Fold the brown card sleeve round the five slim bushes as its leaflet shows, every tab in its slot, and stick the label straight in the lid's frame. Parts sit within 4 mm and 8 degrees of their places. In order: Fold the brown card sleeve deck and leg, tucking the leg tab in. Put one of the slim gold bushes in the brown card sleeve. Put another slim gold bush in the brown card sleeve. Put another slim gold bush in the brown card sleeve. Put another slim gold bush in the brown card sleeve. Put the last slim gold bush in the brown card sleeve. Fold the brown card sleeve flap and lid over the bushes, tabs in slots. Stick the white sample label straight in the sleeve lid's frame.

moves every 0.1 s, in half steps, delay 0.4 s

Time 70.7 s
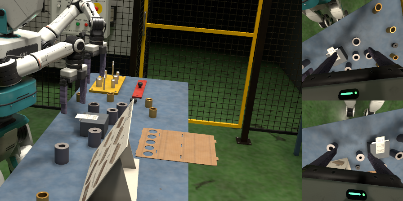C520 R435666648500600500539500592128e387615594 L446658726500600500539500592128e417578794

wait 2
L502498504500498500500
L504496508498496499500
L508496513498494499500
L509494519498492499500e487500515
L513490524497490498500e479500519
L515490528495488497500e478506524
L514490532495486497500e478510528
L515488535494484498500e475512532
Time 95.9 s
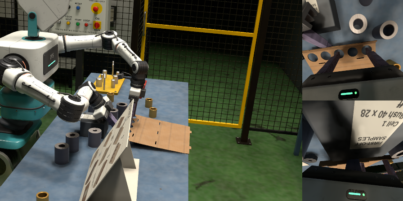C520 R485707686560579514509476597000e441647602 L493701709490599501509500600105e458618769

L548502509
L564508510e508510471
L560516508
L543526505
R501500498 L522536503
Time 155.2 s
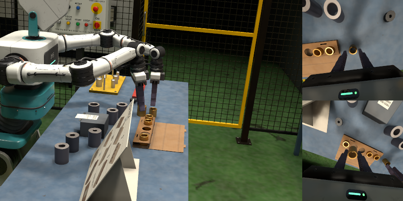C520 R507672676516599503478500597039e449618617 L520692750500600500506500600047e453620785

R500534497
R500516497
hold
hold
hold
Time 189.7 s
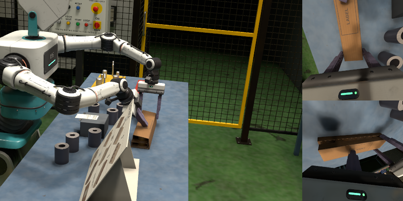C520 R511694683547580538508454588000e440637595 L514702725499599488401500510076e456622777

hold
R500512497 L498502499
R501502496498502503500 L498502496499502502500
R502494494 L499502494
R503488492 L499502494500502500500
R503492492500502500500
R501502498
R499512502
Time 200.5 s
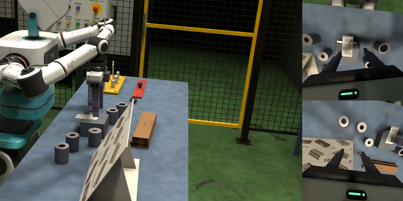C520 R462660627503600502507498600070e415615570 L444681694500600500489500599091e454602767

hold
hold
hold
L498512499500500500474
L497524498
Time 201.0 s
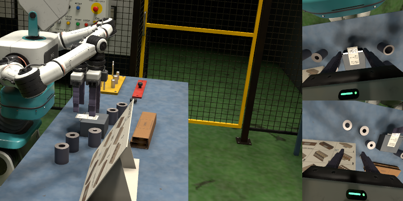C520 R459659625500600500507500600070e414614570 L434681690501600501507499600091e455601760

L496538499
L497544500
L500538500
L500524500
L500510500
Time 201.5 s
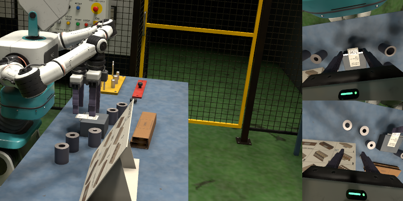C520 R459659625500600500507500600070e414614570 L433685689500600501507499600071e455602759

hold
hold
L500500500500502500497
L500500500500502500496
hold
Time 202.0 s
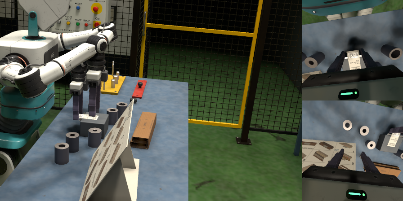C520 R459659625500600500507500600070e414614570 L433692689500600501507499600065e457606758

hold
L500500500500500500497
hold
L500500500500500500497
hold
L500500500500500500497
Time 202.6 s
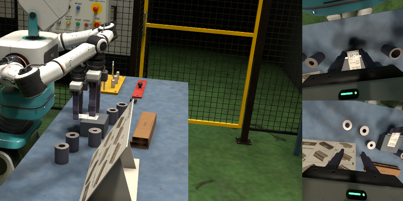C520 R459659625500600500507500600070e414614570 L433692689500600501508499600058e457606758

hold
L500500500500500500497
hold
hold
hold
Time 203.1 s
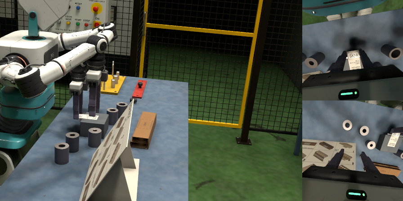C520 R459659625500600500507500600070e414614570 L433692690500600501508499600052e457606758

L500496497
L500490497
L500478497497498500500
L500464500499496502500
L513462502500488500500
L533468499500474500500
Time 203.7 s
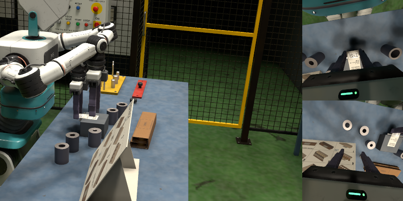C520 R459659625500600500507500600070e414614570 L433691690500600501507499600050e457606758

L554480496500460500500
L571488496500450500500e496490509
L581496496500444500500
L584500495500442500500
L584502495500442500500
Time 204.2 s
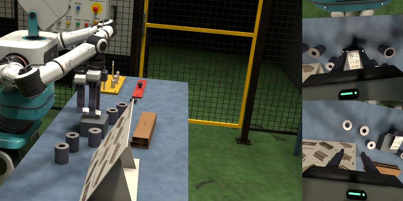C520 R459659625500600500507500600070e414614570 L437683689500600500493500600050e455603761

L585500494501442498500
L587500495501442498500
L584500495500442497500e501502484
L584500495500444497500e499498480
L585498494500444497500
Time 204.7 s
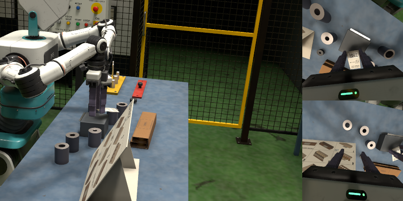C520 R459659625500600500507500600070e414614570 L460682688499600500443499582050e455603762

L578500493498446499500
L567502495498452499500
L556502497501462498500
L541502497501472498500
L527506497500482497500
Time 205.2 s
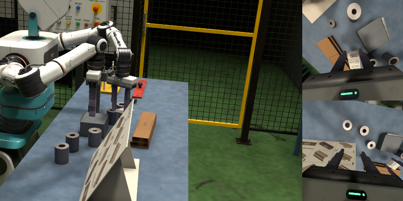C520 R459659625500600500507500600070e414614570 L483682686499600501409499541050e456604756

L513510499500492497500
L506508499500496500500
L503504500500498500500
L500500500
hold
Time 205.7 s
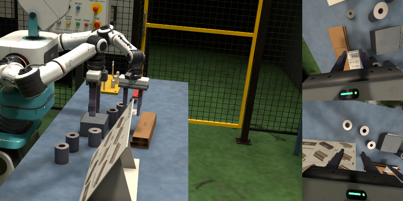C520 R459659625500600500507500600070e414614570 L494683686499600500401499513050e457608750

hold
hold
hold
hold
L514502498
L528506495
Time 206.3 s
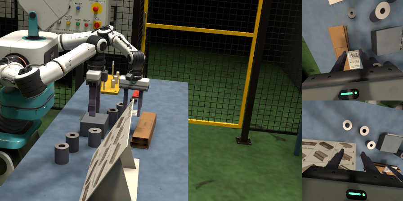C520 R459659625500600500507500600070e414614570 L495684686499600501401499512050e457608750

R500500500 L550512491
L564518489
L556528490
L538536495
L521538498
L508536499
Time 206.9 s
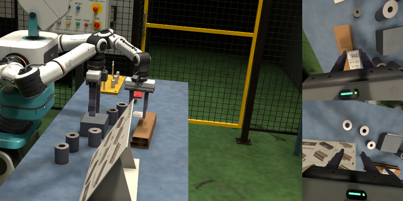C520 R459659625500600500507500600070e414614570 L503686685499600500401499512050e457611745

L501528498
L500518500
L500510500
hold
hold
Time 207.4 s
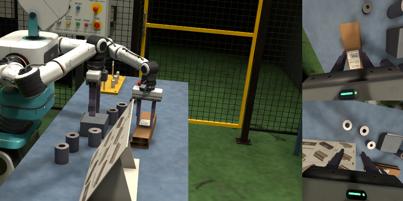C520 R459659625500600500507500600070e414614570 L510695683499600501401499512050e457621735

L500500500
L500500500500500500510e498492499
hold
hold
hold
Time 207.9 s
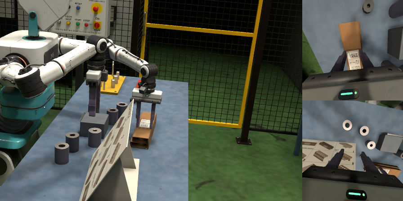C520 R459659625500600500507500600070e414614570 L510697683499600501401499512050e457622735

L500498500
L500488500
L500478500
L500476500
L500480500
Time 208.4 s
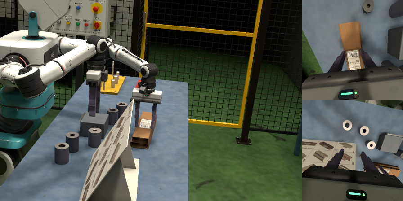C520 R459659625500600500507500600070e414614570 L510697683499600501401499512060e457621735

L500490500
hold
hold
L501500508500500497460
L506500519499500492460
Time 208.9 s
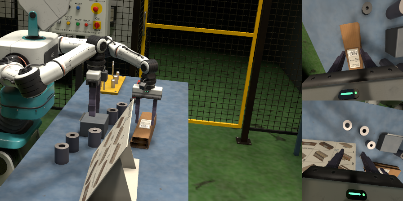C520 R459659625500600500507500600070e414614570 L510692683500600500401500512060e457619735

L510500534497500483460
L512500545498500479460
L512500552497500476477e500466588
L514500554497500476500e494468581
L512500550496500478500e492470568
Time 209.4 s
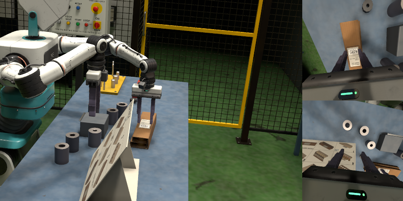C520 R459659625500600500507500600070e414614570 L511692686504600500401504512034e457617740

L509500540497500483500e492482553
L505500528498500489500e495492535
L503502517500500493500e496494519
L501512508
L502520501
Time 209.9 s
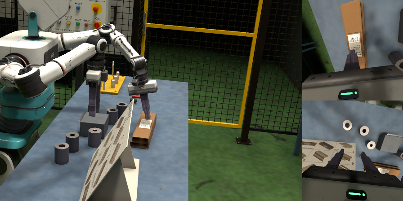C520 R459659625500600500507500600070e414614570 L514692700526597497404526512000e457608761

L500524500
L500522500
hold
L500504500
L500494497500500500500
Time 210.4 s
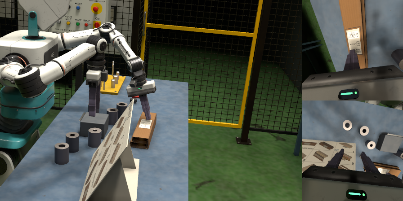C520 R459659625500600500507500600070e414614570 L515695703530595497405530512000e456608766

L500482490
L498482479
L496494468
L495504462
L496508463
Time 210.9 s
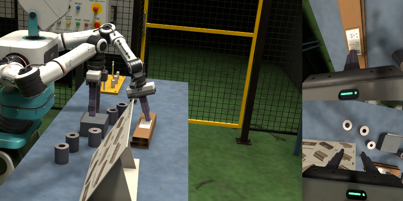C520 R459659625500600500507500600070e414614570 L514695702530595497405531512000e457609766

L497514476e502504477
L499518492e501504488
L498512499
L498504499
L498494496
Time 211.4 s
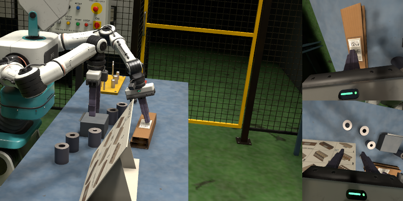C520 R459659625500600500507500600070e414614570 L514695694530595497405530512000e458610760

L497484490
L498484479
L497494469
L496502463
L496506463
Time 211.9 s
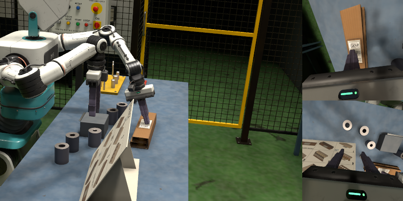C520 R459659625500600500507500600070e414615570 L513695693530595497405531512000e457610758

L497514476
L499518492
L500512500
L500506500
L500494497
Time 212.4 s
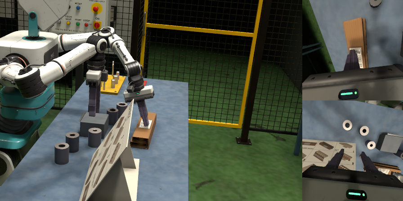C520 R459659625500600500507500600070e414615570 L512695684530595497405530512000e458611751

L499484494e497486493
L499484494
hold
L500498500
hold
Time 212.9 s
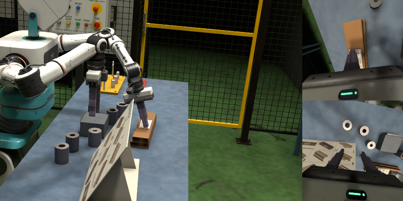C520 R459659625500600500507500600070e414615570 L512695683530595497405531512000e458612750

R499500502 L500496500500500500540
R491506506 L500478500500500500540
R481516513 L494454501500500503540
R464528524e490504493 L475436507502500511540
R446540535e490506493 L454426514503500519540
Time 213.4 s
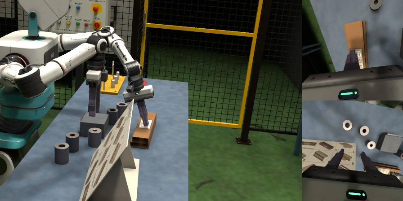C520 R459659625500600500507500600070e414614570 L512693683530595497406531512000e457610749

R435550545e495508497 L439428518503500527540
R430556548e500512497 L431436518503500531524
R432560545e504514501 L437448517502500528500
R441560539e509514504 L449458513504500522500
R463558525 L467472509504500515500
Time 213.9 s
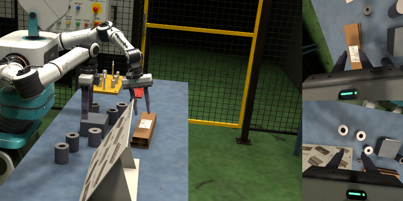C520 R450666631500600500507500600070e412615569 L505679685521598498403521512057e456604751

R485554511 L481484506503500510500
R495542504 L490494503501500506500
R499526502
R500512500
hold
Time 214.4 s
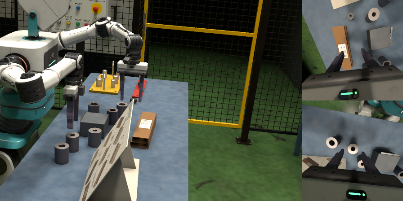C520 R436682641500600499507501600070e414619569 L492667688501600500401501512070e454599754

hold
hold
hold
R501512498 L499498512500504500500
R501526498 L495496528500508500500
R500542500 L493492556500514500500
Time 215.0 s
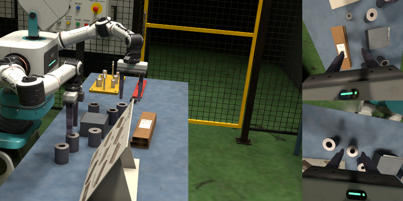C520 R435687641500600500507500600070e414622569 L491666689500600500401499512070e454599754

R499554502 L488488580500520500500e488486580
R499556502 L487486596500526500500e482486592
R500552500 L484484603500528500500e477494596
R500540500 L483484608502528501500e471502597
R500526500 L483484608502530501500e466506591
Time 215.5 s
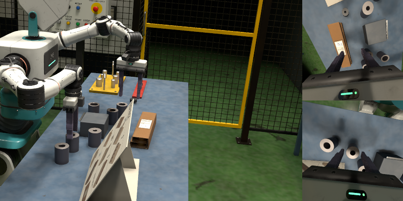C520 R435694641500600500507500600070e414625569 L490665697500600500402500520070e454598760

L483484608502530501500e461508587
R500502500 L483484608502530501500e457510582
L485486605502528501500e456512574
L484486599500526503500
L488488584500522503500
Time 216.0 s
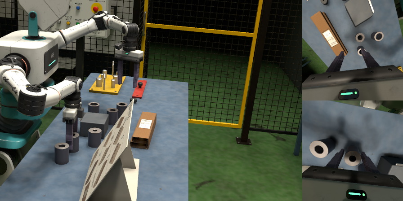C520 R435705641500600500507500600070e415630569 L486661726501600500411501546070e446597787

L490490566502518501500
L493494544503512500500
L496496527503506500500
L499498512502502501500
hold
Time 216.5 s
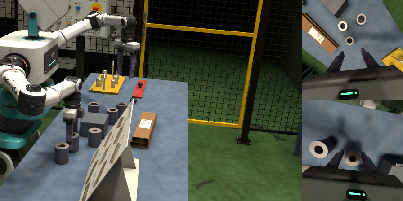C520 R435705641500600500507500600070e414630569 L481657751500600499425501566070e434601807

hold
L498500499
R500500500500500500469
hold
hold
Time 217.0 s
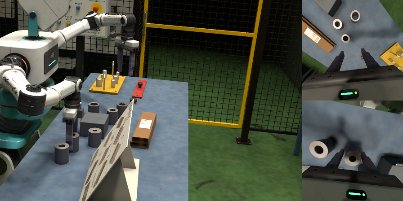C520 R435705641500600500507500600070e414630569 L481656756500600500428500569070e431603811

hold
hold
hold
R501498498
R501488498
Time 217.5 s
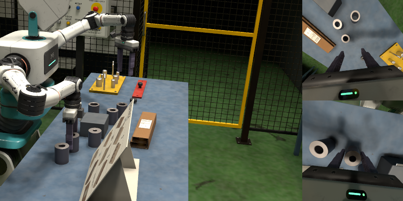C520 R435705641500600500507500600055e415630569 L481656756500600500428500569070e431603811

R501472498
R502440501
R500414503
R500400503e500454503
R505406506e507456507
R521432519e527466521
R537458538e548478533
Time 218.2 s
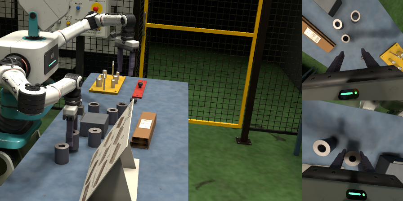C520 R435699640500600500507500600056e414628569 L481656756500600500428500569070e431603811

R556478556e567484551
R570490571e575486564
R575494577e573488573
R577494578e567492579
R578492577e558496577
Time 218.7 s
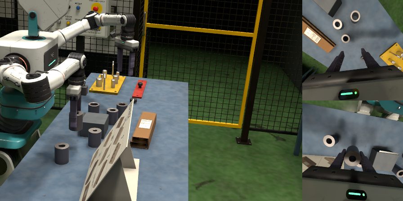C520 R439680645500600500507500600056e420619573 L481656756500600500428500569070e431602811

R578492577e549494576
R578492577e545494583
R577492576e540496586
R575492574e532496586
R570494571e526498584
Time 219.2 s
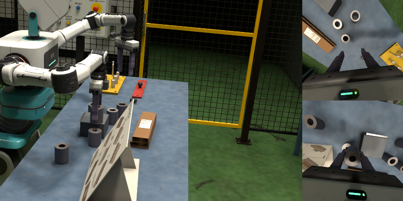C520 R459680665499600499507501600056e439617593 L481657756500600501428500569070e431602811

R559502558e518502571
R543518543e512510552
R524546522e508524527
R510566507e504532508
R503570500e501536496
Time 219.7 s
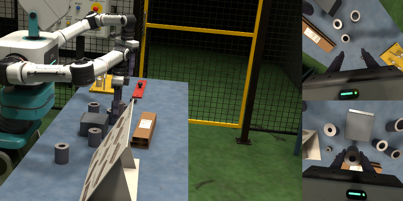C520 R479680685499600499507501600056e449617617 L481656756500600500428500569070e431602811

R501558498e501532496
R498540499e500522497
R498528499e500514500
R500518500e500510503
R502508501e500506503
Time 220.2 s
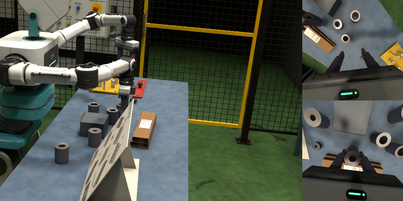C520 R486695691500600500507500600056e451625625 L481657756500600500428500569070e431603811

R499500502
R497496500
hold
hold
hold
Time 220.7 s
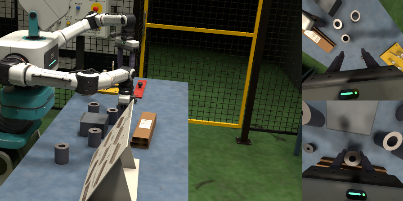C520 R486704691500600500507500600056e451630625 L481656756500600500428500569070e431602811

hold
hold
R497492500
hold
L497498500
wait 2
R500498500500500500520 L500498500
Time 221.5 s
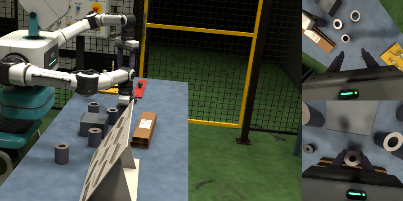C520 R485705691500600500507500600056e451630625 L481657756500600500428500569070e431602811

hold
hold
hold
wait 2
R498496499
R498484499
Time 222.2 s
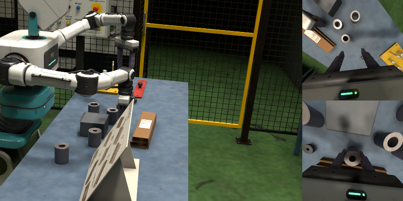C520 R486705691500600500507500600056e451630625 L481656756500600500428500569070e431602811

R500460500
R500434500
R498414496
R492404490
R480404476
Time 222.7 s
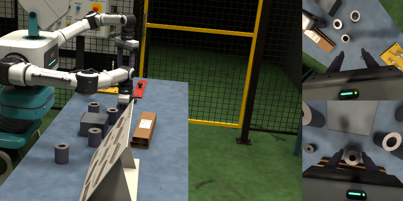C520 R485703691500600500507500600076e451629625 L481656756500600500428500569070e431602811

R465414459
R456426445e478456441
R452434442
R456442447
R465452456
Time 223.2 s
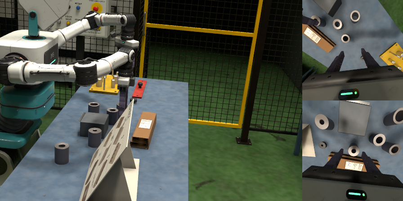C520 R483680689500600500507500600076e450618621 L481656756500600500428500569070e431602811

R474466467
R483480479
R491490489
hold
R498498499
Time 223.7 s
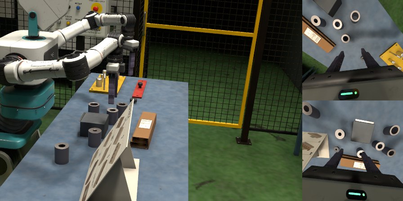C520 R472663675501600500507500600076e444609606 L481656756500600500428500569070e431602811

hold
hold
hold
hold
hold
